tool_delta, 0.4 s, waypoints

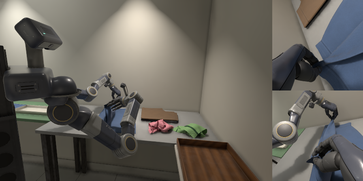R -179 314 986, -88 47 5, 6 0 100, 0, tips 15 44 122, 23 58 126, 4 57 126, -12 50 122, -28 52 109. L -192 389 1375, -20 96 20, -98 -22 5, 0, tips 16 -45 122, 16 -59 126, 4 -56 125, -13 -51 122, -27 -54 110. Base. Camera 1259, 0 21 98, 100 -2 0

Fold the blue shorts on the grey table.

R458496483500499500500t505530484i496478490m501488495r500500500l500500500 L503477512493496500500t504472484i504522491m501509496r500500500l500500500
